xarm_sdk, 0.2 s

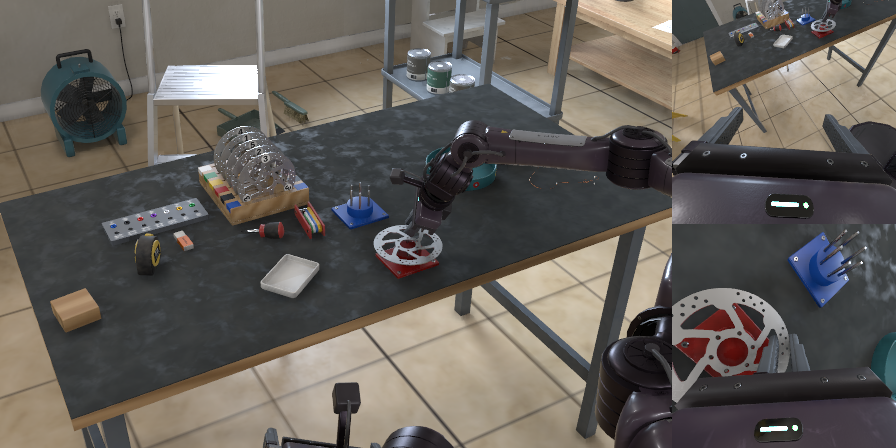R 753 -200 44, 51 -9 -86, 54 -75 39, 14. L 319 486 278, 66 -50 -55, -70 -68 -21, 110. Base. Camera -138 925 1008, 58 -59 -56, -71 -70 -1
right.set_servo_cartesian([752.7, -200.0, 44.0, 155.4, -19.4, 44.3])
right.set_gripper_position(111)
left.set_servo_cartesian([319.1, 485.6, 277.9, -158.9, -53.5, -62.8])
left.set_gripper_position(850)
base.move(0.0, 0.0, 0.0)

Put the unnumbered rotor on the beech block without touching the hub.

right.set_servo_cartesian([751.2, -200.6, 64.1, 155.4, -19.3, 44.8])
right.set_gripper_position(4)
left.set_servo_cartesian([318.9, 485.4, 278.0, -158.8, -53.5, -62.9])
